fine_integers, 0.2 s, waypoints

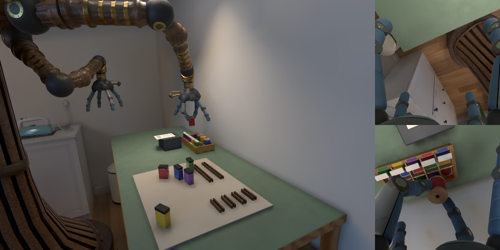R 776 -328 175, 10 5 -99, 99 11 11, 34, tips 0 -27 179, 132 0 169, 0 27 180, -124 0 173. L 447 139 252, 0 0 -100, 0 -100 0, 195, tips 0 110 179, 110 0 179, 0 -110 179, -110 0 179. Base. Camera -55 -1157 409, 67 70 -24, 71 -70 -5
77559,-32782,17528,20619,23079,1645,3371,0,-2681,17940,13198,17,16908,-9,2651,17996,-12378,3,17343,44726,13899,25225,-31385,-2,18,19540,0,10971,17885,10982,-1,17879,-1,-10982,17880,-10983,-1,17879,0,0,0

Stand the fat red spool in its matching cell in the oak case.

80813,-30838,15766,20501,22963,1736,1919,0,-2078,17689,13281,16,16870,-9,1730,17617,-12457,2,17276,44739,13933,25212,-31396,-9,13,19540,0,10971,17885,10982,-1,17879,-2,-10982,17880,-10984,-1,17879,7,-4,4
